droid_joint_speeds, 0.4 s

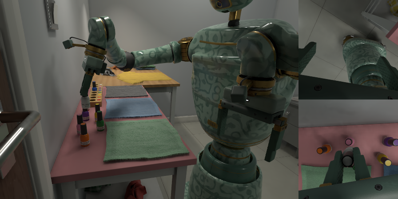R joints 90 26 -54 90 108 -137 109, 635 -169 956, 34 -4 -94, -15 -99 -2, 18. L joints 102 65 -79 137 137 -120 113, 380 250 908, -1 0 -100, 0 -100 0, 110. Torso joints 205. Base. Camera 764 450 1132, -50 -80 -32, -85 53 2

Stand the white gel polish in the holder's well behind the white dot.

[-0.17, 0.61, 0.18, 0.43, 0.18, 0.02, -0.12, 0.86, -0.01, 0.00, 0.00, 0.00, -0.01, 0.01, -0.01, 0.00, 0.003, 0.000, 0.000, 0.000]
